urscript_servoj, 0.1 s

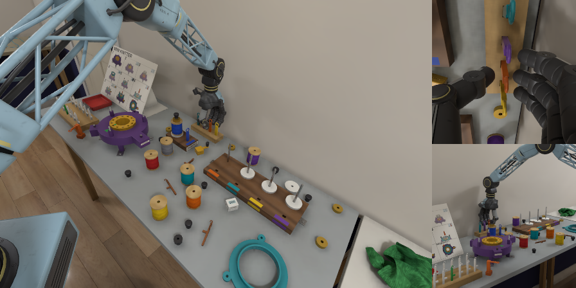R joints 33 57 -10 72 10 48 9, 723 -525 77, 4 -5 -100, 60 -80 6, 24, tips 0 -25 176, 30 26 178, 0 23 178, -30 26 178. Torso joints 513. Base. Camera -113 -321 645, 75 -22 -63, -22 -97 8
servoj([0.5687, 1.0017, -0.1720, 1.2553, 0.1785, 0.8356, 0.1558])
rq_move(214)
set_thumb([0.000, -0.025, 0.176])
set_index([0.030, 0.026, 0.178])
set_middle([0.000, 0.023, 0.178])
set_ring([-0.030, 0.026, 0.178])
set_torso([0.513])
set_base([0.000, 0.000, 0.0000])

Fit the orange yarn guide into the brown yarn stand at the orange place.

rq_move(254)
set_thumb([0.000, -0.011, 0.172])
set_index([0.030, 0.027, 0.179])
set_middle([0.000, 0.013, 0.174])
set_base([0.000, 0.000, 0.0002])
